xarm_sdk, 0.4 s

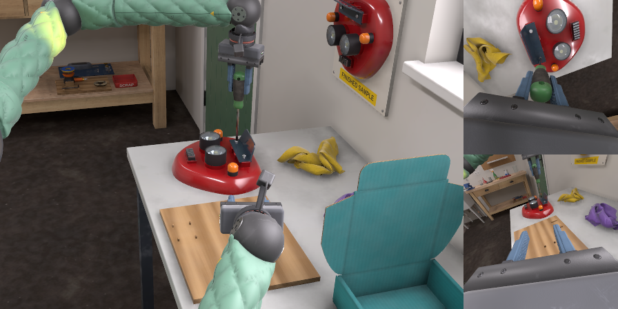R 669 209 963, -16 95 -27, 99 16 -1, 50. L 594 714 996, -1 1 -100, -98 22 2, 32. Camera 741 -808 1608, -9 88 -47, 99 12 4
right.set_servo_cartesian([668.6, 209.2, 963.1, -178.5, -74.6, 97.9])
right.set_gripper_position(387)
left.set_servo_cartesian([594.4, 713.9, 995.7, 179.1, 0.4, -102.4])
left.set_gripper_position(250)

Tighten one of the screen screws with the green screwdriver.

right.set_servo_cartesian([668.8, 209.7, 962.9, -178.5, -74.6, 97.9])
left.set_servo_cartesian([595.8, 713.7, 999.6, 180.0, 0.0, -100.3])
left.set_gripper_position(1)
